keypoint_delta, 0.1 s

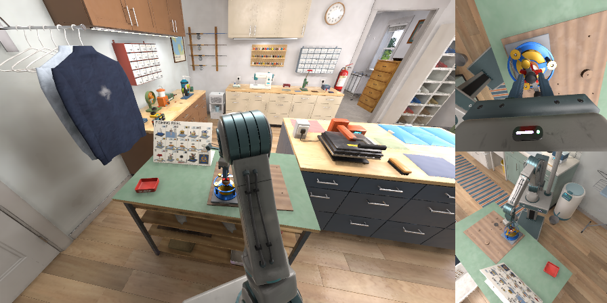R -7 541 575, -1 100 0, 22 0 97, 30. Base. Camera 1540, 0 57 82, 100 0 0

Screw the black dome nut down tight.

R500500501528499501474499498 B500500500
